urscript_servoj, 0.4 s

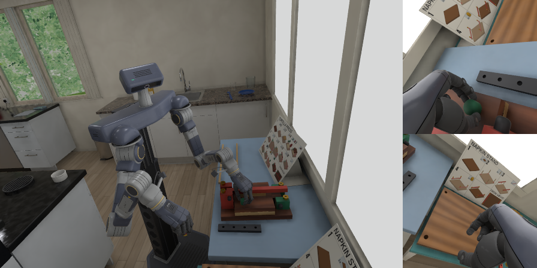R joints 73 45 -41 115 55 -105 -6, 414 -360 242, 0 0 -100, 99 17 0, 18, tips 15 24 125, 16 69 125, 7 44 74, -10 40 66, -22 39 59. L joints -10 24 -19 95 2 -81 10, 504 4 95, 0 0 -100, -94 35 0, 22, tips 15 -30 124, 24 -65 125, 6 -69 125, -10 -40 66, -21 -39 59. Torso joints 658. Base. Camera 820 -789 887, -48 76 -43, 87 47 -13
servoj([1.2728, 0.7916, -0.7157, 2.0092, 0.9520, -1.8314, -0.1095]) # right
rq_move(208) # right
set_thumb([0.015, 0.024, 0.125]) # right
set_index([0.016, 0.069, 0.125]) # right
set_middle([0.007, 0.044, 0.074]) # right
set_ring([-0.010, 0.040, 0.066]) # right
set_little([-0.022, 0.039, 0.059]) # right
servoj([-0.1729, 0.4209, -0.3383, 1.6574, 0.0383, -1.4170, 0.1779]) # left
rq_move(196) # left
set_thumb([0.015, -0.030, 0.124]) # left
set_index([0.024, -0.065, 0.125]) # left
set_middle([0.006, -0.069, 0.125]) # left
set_ring([-0.010, -0.040, 0.066]) # left
set_little([-0.021, -0.039, 0.059]) # left
set_torso([0.658])
set_base([0.000, 0.000, 0.0000])

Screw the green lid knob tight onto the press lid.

servoj([1.2728, 0.7914, -0.7158, 2.0067, 0.9519, -1.8297, -0.1114]) # right
set_thumb([0.015, 0.023, 0.125]) # right
set_little([-0.021, 0.039, 0.059]) # right
servoj([0.0042, 0.5922, -0.3384, 1.4107, 0.6868, -1.5315, -0.8033]) # left
rq_move(241) # left
set_thumb([0.015, -0.041, 0.121]) # left
set_index([0.023, -0.059, 0.124]) # left
set_middle([0.006, -0.065, 0.124]) # left
set_ring([-0.010, -0.040, 0.061]) # left
set_little([-0.020, -0.040, 0.055]) # left
set_base([0.000, 0.000, 0.0003])
